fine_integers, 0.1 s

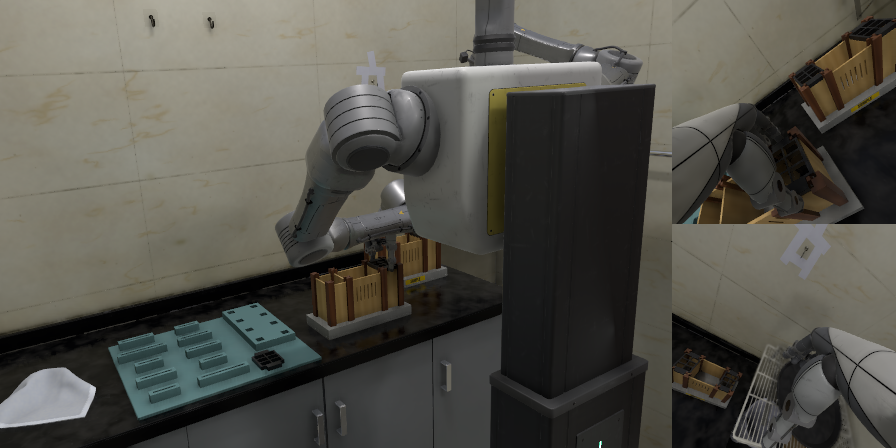R 634 -480 532, 0 0 -100, 99 -14 0, 104, tips 9 -10 133, 25 112 135, 7 113 135, -11 113 131. L 597 -147 152, 1 -2 -100, -100 -1 -1, 54, tips 11 -2 134, 17 -97 136, 7 -48 68, -11 -46 60. Base. Camera -608 692 647, 84 -48 -25, -51 -86 -5
63352,-48035,53246,23711,20588,45,10370,876,-997,13307,2489,11225,13492,652,11269,13534,-1138,11308,13134,59727,-14679,15221,22332,-22064,315,5436,1067,-230,13408,1666,-9750,13554,682,-4822,6790,-1090,-4645,6005,0,0,0

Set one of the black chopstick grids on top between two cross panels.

63361,-48014,53246,23707,20588,45,10370,877,-993,13309,2491,11221,13493,654,11266,13535,-1140,11305,13136,59731,-14638,15132,22344,-22052,318,3892,1167,-1130,13408,1666,-8850,13554,682,-4745,6841,-1087,-4632,6034,6,1,2
